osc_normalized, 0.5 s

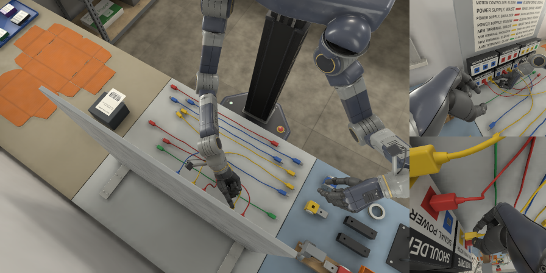R 585 163 72, 66 74 -14, -34 12 -93, 1, tips 10 35 124, 17 57 126, 7 45 63, -10 43 56, -22 41 51. L 424 374 271, -3 -61 -79, -95 26 -16, 12, tips 15 -28 124, 15 -66 125, 7 -44 74, -10 -40 66, -21 -39 60. Base. Camera 739 180 1056, -31 -23 -92, -54 84 -3

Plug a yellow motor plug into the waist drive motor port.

[0.021, -0.001, 0.010, 0.000, 0.000, 0.000, 1.00, 0.000, 0.000, 0.000, 0.000, 0.000, 0.000, 0.000, 0.000, 0.000, 0.000, 0.000, 0.000, 0.000, 0.000, 0.000, 0.000, 0.000, 0.000, 0.000, 0.000, 0.000, 0.76, 0.000, 0.000, 0.000, 0.000, 0.000, 0.000, 0.000, 0.000, 0.000, 0.000, 0.000, 0.000, 0.000, 0.000, 0.000, 0.000, 0.000, 0.000]
